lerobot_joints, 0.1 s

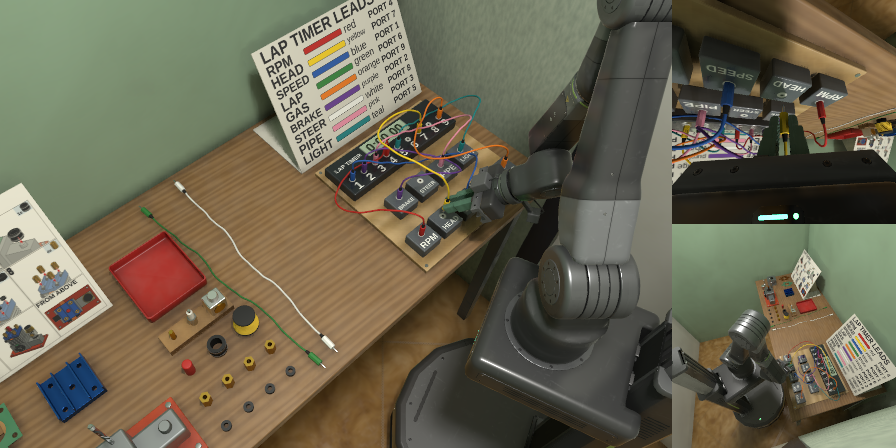R joints 62 38 124 91 42 -156, 321 -175 89, 70 11 -71, -16 99 -1, 11. Torso joints 497. Base. Camera 235 557 1042, 24 -50 -83, -89 -45 1
{"j1.pos": 62.1, "j2.pos": 38.4, "j3.pos": 124.3, "j4.pos": 90.6, "j5.pos": 42.0, "j6.pos": -155.7, "grip.pos": 10, "t1.pos": 497.3, "forward.pos": 0.0, "left.pos": 0.0, "turn_left.pos": 0.0}

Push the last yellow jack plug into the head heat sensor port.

{"j1.pos": 62.2, "j2.pos": 38.5, "j3.pos": 124.3, "j4.pos": 90.6, "j5.pos": 42.1, "j6.pos": -155.7, "grip.pos": 0, "t1.pos": 497.3, "forward.pos": 0.0, "left.pos": 0.2, "turn_left.pos": 0.0}
